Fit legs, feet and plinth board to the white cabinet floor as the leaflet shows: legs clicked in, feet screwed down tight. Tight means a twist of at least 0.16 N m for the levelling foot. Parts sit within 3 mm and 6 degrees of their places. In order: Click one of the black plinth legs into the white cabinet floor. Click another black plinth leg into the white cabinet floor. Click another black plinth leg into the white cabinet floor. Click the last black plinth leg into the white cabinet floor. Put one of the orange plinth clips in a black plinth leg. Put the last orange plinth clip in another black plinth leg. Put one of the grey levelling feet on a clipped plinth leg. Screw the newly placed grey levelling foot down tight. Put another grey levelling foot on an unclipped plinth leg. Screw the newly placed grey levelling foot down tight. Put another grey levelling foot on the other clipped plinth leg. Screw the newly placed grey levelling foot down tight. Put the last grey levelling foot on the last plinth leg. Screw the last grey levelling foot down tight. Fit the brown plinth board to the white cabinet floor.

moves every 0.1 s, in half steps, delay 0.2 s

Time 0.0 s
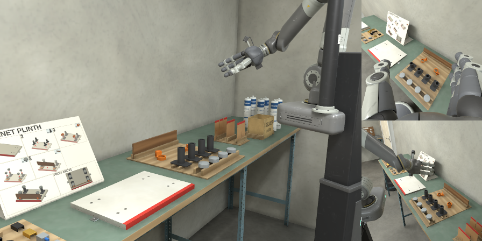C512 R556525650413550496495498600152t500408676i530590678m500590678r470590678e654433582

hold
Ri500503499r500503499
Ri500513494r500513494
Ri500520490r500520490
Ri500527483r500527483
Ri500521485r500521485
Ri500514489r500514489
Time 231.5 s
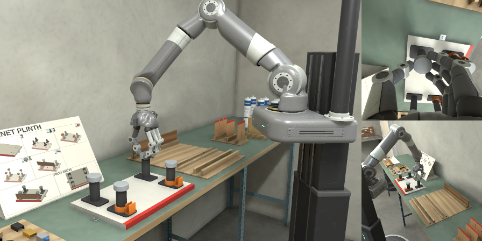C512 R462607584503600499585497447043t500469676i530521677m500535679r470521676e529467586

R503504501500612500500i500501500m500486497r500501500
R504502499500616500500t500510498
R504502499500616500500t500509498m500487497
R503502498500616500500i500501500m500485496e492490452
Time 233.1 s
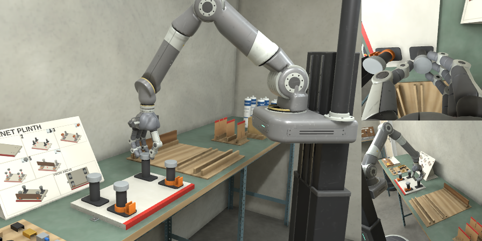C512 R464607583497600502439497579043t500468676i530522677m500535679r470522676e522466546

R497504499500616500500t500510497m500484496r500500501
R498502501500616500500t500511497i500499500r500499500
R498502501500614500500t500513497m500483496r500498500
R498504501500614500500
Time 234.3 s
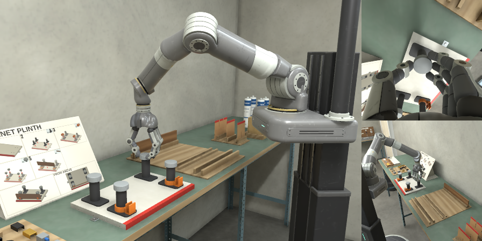C512 R462608584502600499590498456044t500468676i530523677m500535679r470523677e513492514

R501502502500564500500t500514496i500497499r500497499
R502502499500522500500
Rt500512497i500499500m500485497r500499500
hold
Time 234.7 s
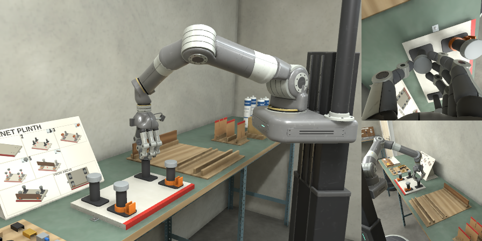C512 R462608584502600498556497418043t500469676i530521676m500535679r470521676e512499511

R502502499500500500500t500508498m500488498
R502502499500504500500t500503500m500496500
Rt500499500i500501500m500501500r500501500
R500502500500480500500t500498500i500502500m500502500r500502500e499498503
R500502500500452500500t500497500i500504500m500503500r500504500
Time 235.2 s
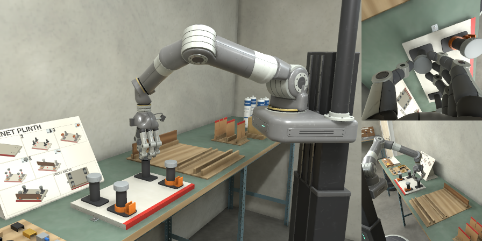C512 R463608584502600498555497416045t500468676i530521676m500535679r470521676e512499511

R499502498500422500500t500496500i500505500m500504500r500505500
R501500497500398500500t500491499i500514501m500507499r500514501
R501500497500388500500t500493499i500514501m500503499r500514501
R501500497500386500500i500511501m500500499r500511501
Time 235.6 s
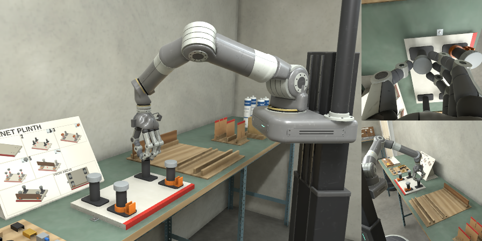C512 R462608584502600499586497449052t500464676i530525676m500539679r470526677e513493515

R501500497502386499500i500506501m500498500
R502498499502386499500m500498500
R502498499500386500500r500502500
R502500499500386500500i500501500
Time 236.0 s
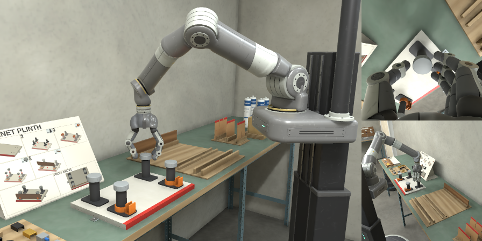C512 R463608583503600502594497534059t500458675i530538678m500541678r470538678e515482522

R502500499500386500500
R503500498499386498500
R504500499499388498500
R504500502500386500500
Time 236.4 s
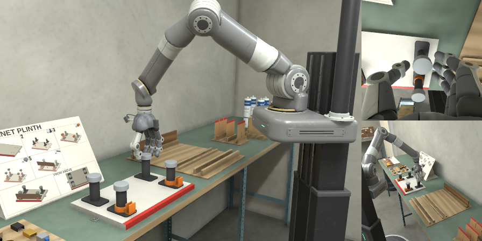C512 R463608583500600503533497595059t500458675i530539678m500540678r470540678e518473533

R502500503500386500500
R503500501500388500500
R501500502500388500500
R502500503499386498500e511486555
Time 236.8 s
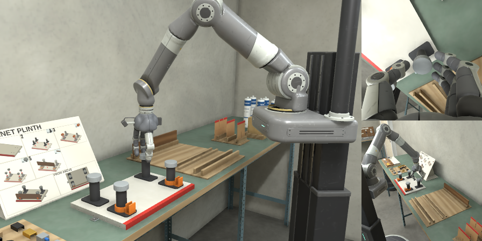C512 R463608583498600503447496585059t500458675i530539678m500540678r470540678e521466546

R502500503499386498500
R499500503500388500500
R499500503500386500500
R499500503499386498500
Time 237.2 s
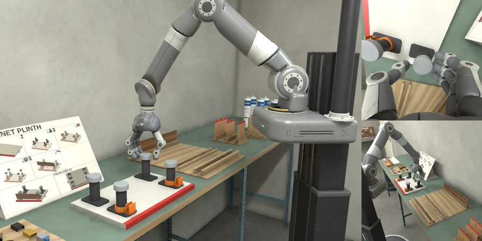C512 R464609584497600501401497513059t500458675i530539678m500540678r470540678e524463558

R497500502499388498500
R498500501500388500500
R498500501500386500500
R498500501499386498500
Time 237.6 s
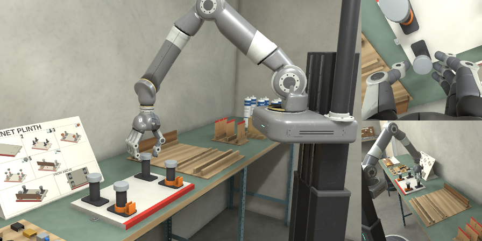C512 R463609584498600498427497432059t500458675i530539678m500540678r470540678e526463570

R498502501499386498500e504510538
R497502499500386500500
R499500498500386500500
R497498499500388500500
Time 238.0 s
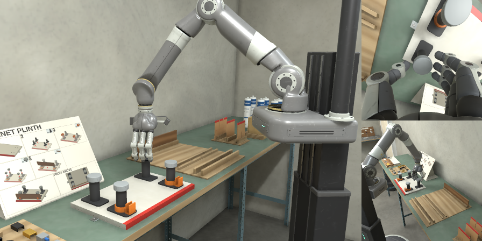C512 R463609585501600497507497400059t500458675i530539678m500540678r470540678e527465579

R497500499500388500500
R498502497500394500500
R501500497500436500500
R502500499499480498500
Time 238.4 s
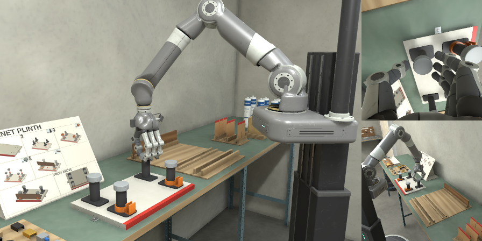C512 R462609584503600499581497441059t500458675i530539678m500540678r470540678e529468587

hold
R500500500500500500500
R500500500t500504500i500496500m500495500r500496500
R500500500500498500500t500511500i500488500m500488500r500489500
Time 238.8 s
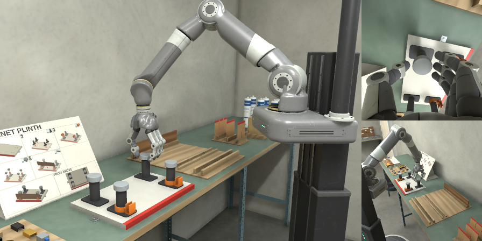C512 R462609584503600499590497457059t500458675i530539678m500540678r470540678e529468588

R500500500500494500500t500511500r500489500
R500500500500498500500t500505500i500495500m500500499r500496500
R498500501500510500500t500499500m500497499
R498500501500528500500t500506498i500498499m500493498r500499499
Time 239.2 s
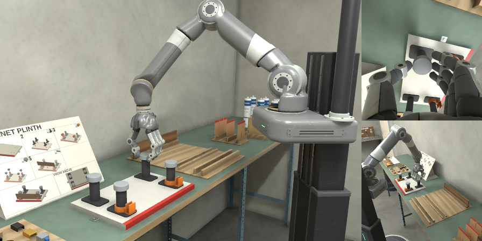C512 R463609584503600499591497460045t500466676i530529678m500534679r470530678e529468588

R501500502500550500500t500513496i500494498m500489498r500494499
R500500500501578502500t500518495i500491498m500487497r500491498
R501500502500602500500m500487497
R503500501500612500500t500516496i500495499m500485497r500495499
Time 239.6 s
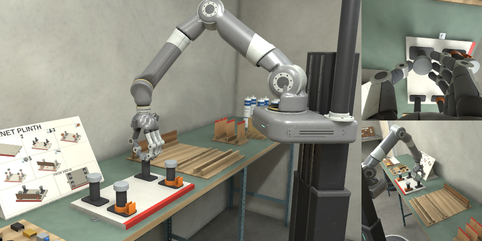C512 R463609584503600499575497434044t500468675i530526677m500535678r470528677e528467585

R503500498500614500500i500496499m500483496r500497499e492486457
R503500498501614502500t500516496
R502500496501614502500m500482496r500498500
R502500496500614500500
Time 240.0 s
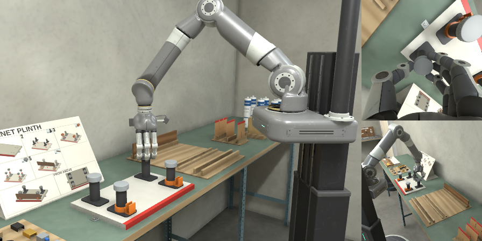C512 R463609585501600497500497400043t500470675i530520676m500536678r470521675e527465577

R501500497500614500500
R499500496500612500500
R499500496500612500500t500514496r500501500
R499500496500614500500t500513496i500500501
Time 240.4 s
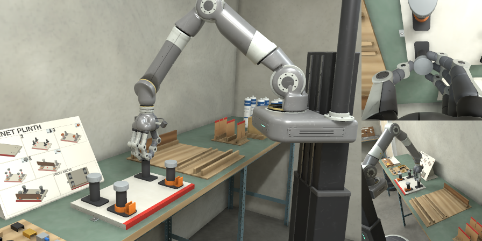C512 R464609584498600498423497437043t500470675i530519676m500536679r470520676e525463567

R498500497500614500500t500512497m500483497
R498500497500614500500t500511497i500501501r500501501
R496500498502614499500i500501500m500484497e486514432
R497502499502614499500t500510497i500502500m500486497r500502501
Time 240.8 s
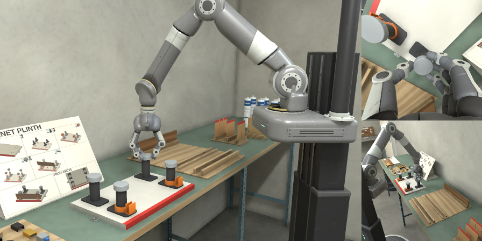C512 R464609584497600500402497519043t500469676i530519676m500536679r470521676e523464556

R497500499501612502500t500509497m500487497
R497500499500612500500t500508498i500502500m500488498r500502500
R498502501500614500500m500486497r500501500
R498502501502614499500t500511497i500499500
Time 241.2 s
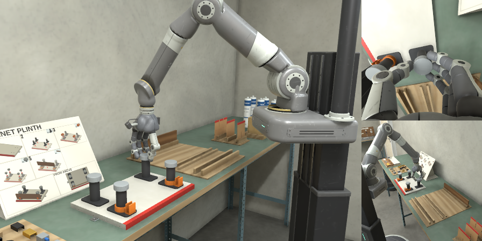C512 R463609583498600502452497588043t500469676i530521677m500535679r470523677e520468542

R498500501500614500500t500513496m500485496r500498499
R498502501500614500500t500514496i500498500m500484497e485542442
R499502503500612500500i500498500r500497500
R499500503500612500500r500499500
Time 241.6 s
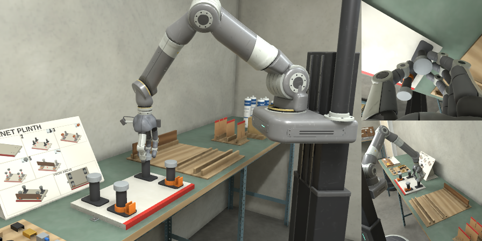C512 R463609583500600503538497593043t500469676i530521676m500535679r470523676e517476529

R499502503500614500500
R502502503500614500500t500511497i500501500m500486497r500501500
R502500503500612500500t500509497i500502500m500487497r500502500
R502502503500612500500t500507498r500502501
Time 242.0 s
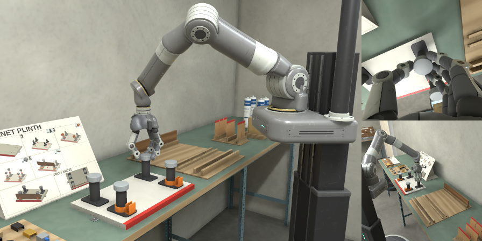C512 R462609584503600501595497530043t500469676i530520677m500535679r470521676e514486520

R504502502500614500500i500502500m500488497
R503500501500614500500t500510497i500501500m500486497
R503502501500606500500t500513497i500499500m500485497r500498500
R501500502500564500500t500514496i500497499m500484496r500497499
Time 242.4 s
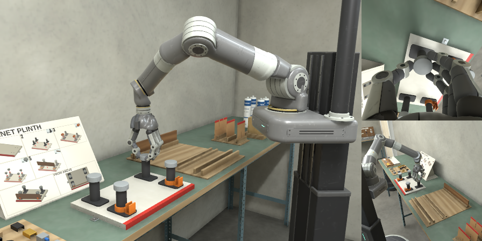C512 R462609584503600499584497446043t500468676i530522677m500535679r470523677e512497513

R500500500500522500500
Rt500513497i500499500m500485497r500499500
Rt500511497m500486497r500501500
Rt500508498m500490498
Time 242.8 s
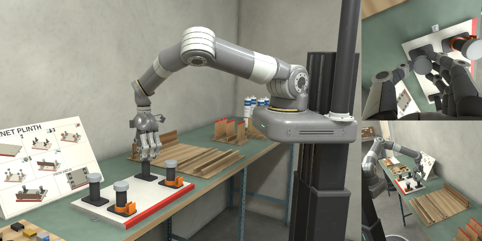C512 R463609585502600498556497417043t500469676i530520676m500535679r470521676e512500511

R501500497500502500500t500503499m500496499r500500499
Rt500499500m500501500r500501500
R501500497500482500500t500498500i500502500m500502500r500502500
R499500498500454500500t500497500i500504500m500503500r500504501
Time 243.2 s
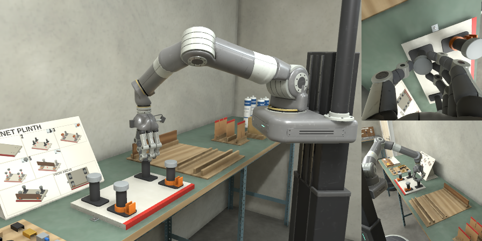C512 R463609584502600498555497417045t500467676i530520676m500536679r470521676e512500511

R499500498500422500500t500496500i500505500m500504500r500505501
R500500500500396500500t500491500i500515501m500507499r500514501e504462524
R502500499500388500500t500493500i500515501m500503499r500514501
R501500497500386500500i500512501m500500499
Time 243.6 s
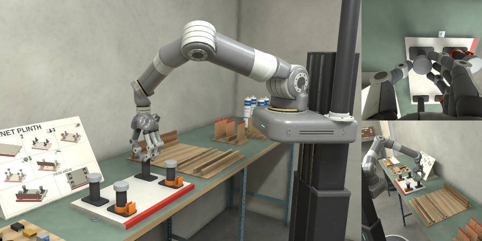C512 R462610584503600499591497459054t500463676i530527677m500540679r470528677e512494515

R501498497500386500500i500506501m500498500
R502498499500386500500
R502500499500386500500i500502500r500501500
R502500499500386500500i500501500m500499500
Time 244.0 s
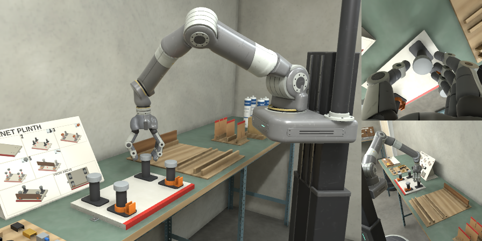C512 R463610584502600502590497544059t500458676i530538678m500540678r470538678e515483522

R502498499500386500500
R504498499500386500500
R504500499500386500500
R503500501500388500500
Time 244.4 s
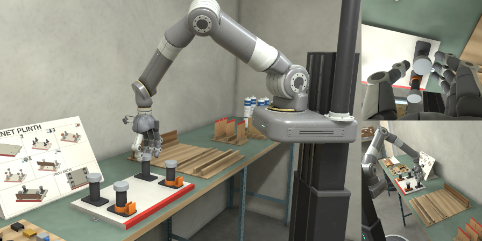C512 R463610583500600503522497598059t500458676i530539678m500540678r470539678e517473533

R501500502500388500500
R501498502500386500500
R502498503500386500500
R502500503499386498500
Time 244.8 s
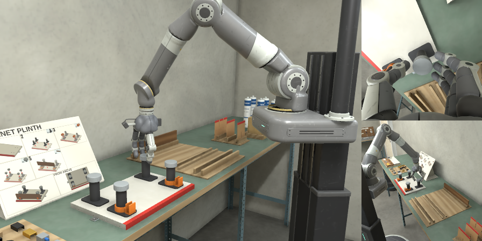C512 R463610583497600503439496579058t500458676i530539678m500540678r470539678e521467546

R501500502499388498500
R499500503500388500500
R499500503500386500500e509496549
R499500503500386500500
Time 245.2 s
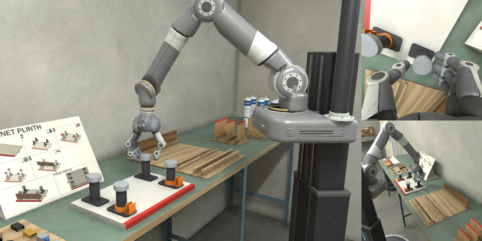C512 R464610584497600500400497503058t500458676i530539678m500540678r470539678e523464559

R498500501500388500500
R499500503499388498500
R499500503499386498500
R498500501500386500500
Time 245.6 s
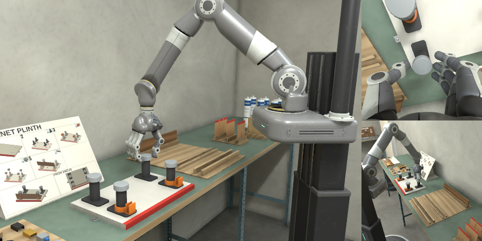C512 R463610584498600498435497424058t500458676i530539678m500540678r470539678e525464570

R497500499500386500500
R497500499500386500500
R497500499500386500500
R497500499500388500500e503510529
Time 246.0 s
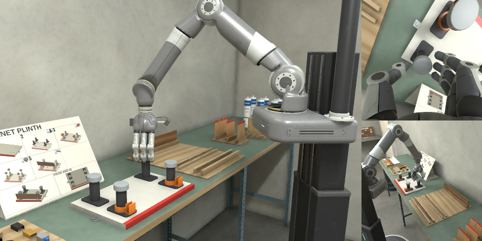C512 R463610584501600497517497402058t500458676i530539678m500540678r470539678e527466580

R499500498500388500500
R498500497500394500500
R501500497500434500500
hold
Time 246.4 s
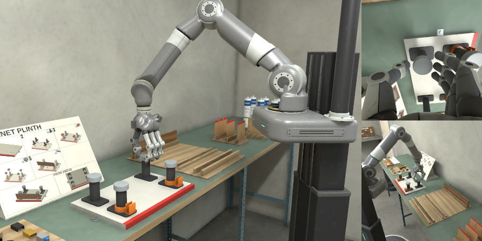C512 R462609584503600499586497449058t500458676i530539678m500540678r470539678e528468587

hold
hold
R500500500500496500500t500504500i500496500m500495500r500496500
R500500500500494500500t500512500i500488500m500488500r500489500
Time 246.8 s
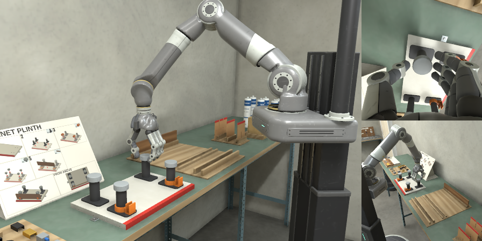C512 R463610584503600499590497457058t500458676i530539678m500540678r470539678e528468588

R500500500500500500500t500507499i500497500m500497499r500497500
R500500500500508500500t500515496i500494499m500493498r500494499
R498500501500528500500t500521492i500492497m500489496r500492497
R501500502500550500500t500522492i500489497m500486496r500490497
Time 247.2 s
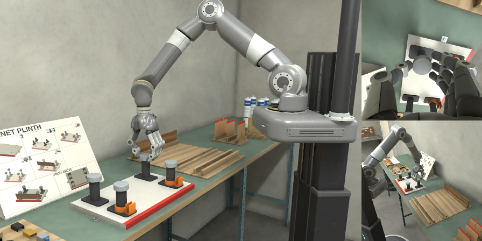C512 R463610584503600499590497457046t500466675i530532678m500535678r470532678e528468588

R503498501500578500500t500523493i500489498m500481496r500489498
R504498499500604500500m500479496
R506498498500614500500t500522493i500495499m500478495r500494499
R505498497500614500500t500523492i500495499m500475494r500496499
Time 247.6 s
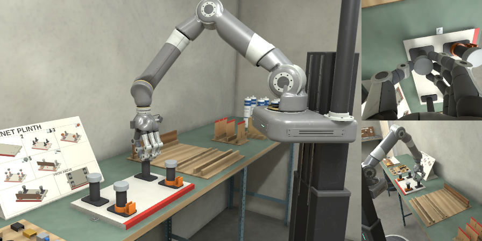C512 R462610585502600498552497415043t500471674i530520675m500537678r470520675e527467584

R505498497500614500500e493488454
R504498495500616500500r500498500
R504498495500616500500t500522492i500497499
R501498494501614502500t500521493i500498499m500476495r500499500
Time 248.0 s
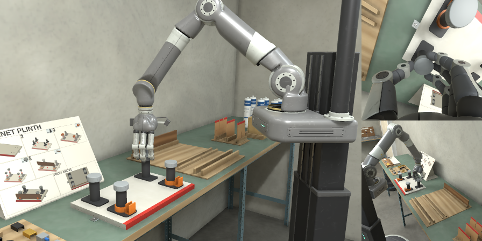C512 R463610585500600497468497405042t500471675i530519675m500536678r470518674e526465575

R501498494502614499500t500520494m500477495
R500498493500614500500t500518494i500499500r500500501
R498500494500616500500t500518494m500478495r500501500
R497500495500614500500t500516495i500501500m500481496r500502500
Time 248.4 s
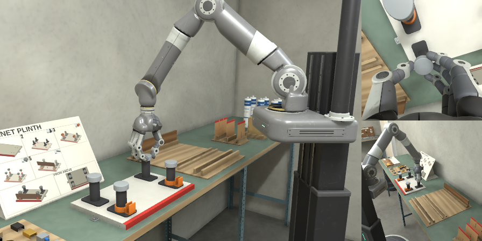C512 R464610584497600498407497464043t500470675i530519675m500536679r470518675e524464565

R497500495500614500500t500515495i500501500m500483496r500502500
R496500498500616500500t500514496m500481496r500502501
R496500498502616499500e486518430
R496500498502614499500t500515496m500480496
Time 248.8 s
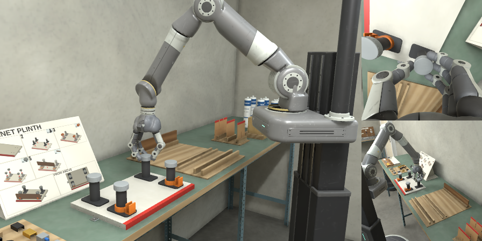C512 R464610583497600501413497550043t500470675i530520675m500536679r470520675e522465553

R496500501500614500500m500481496
R496500501500614500500
R497500502500614500500t500514496
R497500502500614500500t500513496i500501500m500483496r500501500
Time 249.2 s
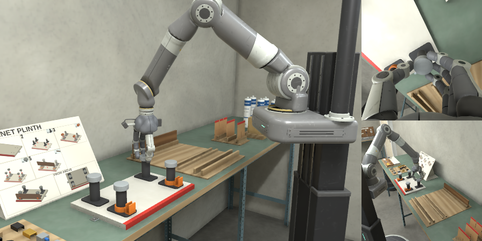C512 R463610583499600503483497599043t500470676i530520675m500536679r470521676e519470539

R498500504502612499500t500512496
R498500504502614499500t500511497i500502501e485546442
R501500504500614500500t500512497
R501500504501614502500t500513496i500500501
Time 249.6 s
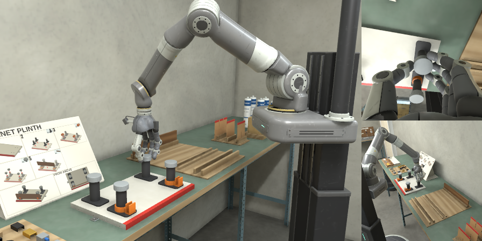C512 R462610583502600503565497576043t500469676i530521676m500536679r470522676e516479526

R501500504500614500500
R502500503500614500500
R503502505500614500500
R505502507500616500500
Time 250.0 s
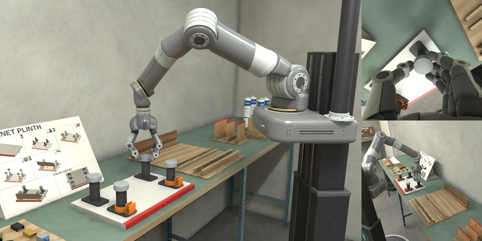C512 R462610583503600501600497499043t500470676i530521677m500536679r470522676e513489518

R505502507499616498500
R504504502499608498500
R506504501500568500500
R506502501500524500500t500512497
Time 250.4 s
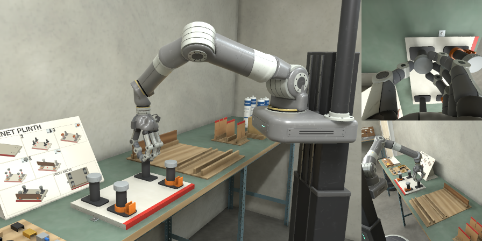C512 R462610584502600498565497424043t500470675i530521677m500536679r470522676e512499512

R504502499
hold
R503502498500502500500t500509498m500487498
R503502498500506500500t500503499m500496499
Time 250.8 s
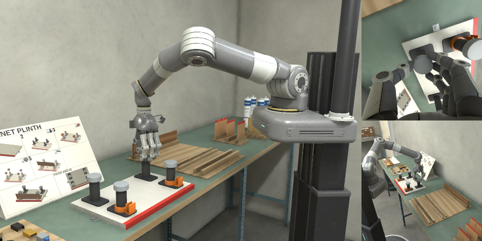C512 R462610584502600498557497418043t500470676i530521677m500536679r470522676e511500511

R504502499499508498500t500499500i500501500m500501500r500501500
Rt500498500i500503500m500502500r500502500
R503504501500502500500t500498500i500504500m500504500r500504500
Rt500496500i500505500m500505500r500505500
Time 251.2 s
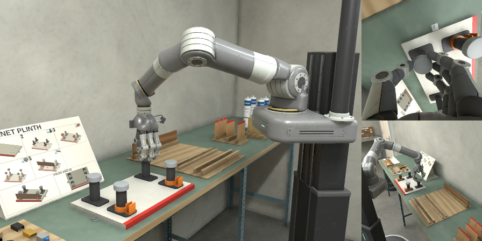C512 R462610584502600497554497416046t500467676i530522677m500537679r470522676e511501511

Rt500487500i500517501m500511500r500516502
Rt500478500i500525502m500517500r500524502
Rt500480500i500525501m500517499r500525501
Rm500509499
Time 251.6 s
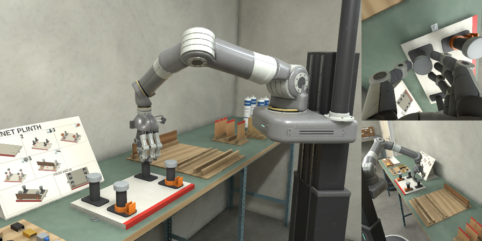C512 R463610584502600498554497416068t500456676i530538678m500548679r470537678e511501511

Ri500508500m500501499
hold
R500492500t500509500i500490500m500492500r500490500
R500480500t500512500i500488500m500488500r500487501
